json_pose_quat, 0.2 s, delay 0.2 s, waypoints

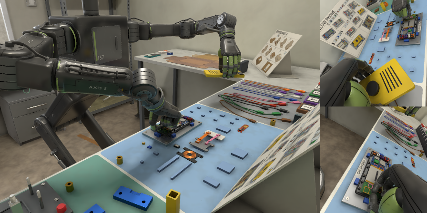R 454 -155 26, -16 4 -99, 26 97 0, 0, tips 17 38 107, 19 54 108, 7 44 63, -10 42 57, -21 41 52. L 526 230 145, -2 -1 -100, -53 85 0, 67, tips 15 -7 124, 21 -90 125, 4 -90 125, -13 -90 121, -27 -85 109. Base. Camera 784 -699 388, -48 78 -40, 85 52 1
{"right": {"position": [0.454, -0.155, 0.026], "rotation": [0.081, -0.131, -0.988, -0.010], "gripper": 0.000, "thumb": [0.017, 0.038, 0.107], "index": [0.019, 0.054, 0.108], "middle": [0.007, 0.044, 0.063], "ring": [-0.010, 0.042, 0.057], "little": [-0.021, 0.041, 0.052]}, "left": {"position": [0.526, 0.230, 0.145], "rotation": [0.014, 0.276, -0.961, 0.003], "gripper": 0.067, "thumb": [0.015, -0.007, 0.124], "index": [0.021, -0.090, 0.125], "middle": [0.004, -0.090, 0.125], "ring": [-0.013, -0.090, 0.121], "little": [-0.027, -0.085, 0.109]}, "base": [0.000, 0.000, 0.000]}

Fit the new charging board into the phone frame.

{"right": {"position": [0.453, -0.156, 0.019], "rotation": [0.080, -0.132, -0.988, -0.010], "thumb": [0.019, 0.046, 0.102], "index": [0.020, 0.047, 0.104], "middle": [0.007, 0.045, 0.062], "ring": [-0.010, 0.043, 0.056], "little": [-0.021, 0.042, 0.051]}, "left": {"position": [0.525, 0.230, 0.145], "rotation": [0.015, 0.279, -0.960, 0.002], "gripper": 0.053, "thumb": [0.019, -0.068, 0.100], "index": [0.021, -0.052, 0.119], "middle": [0.004, -0.069, 0.122], "ring": [-0.011, -0.080, 0.121]}, "base": [0.000, 0.001, 0.000]}
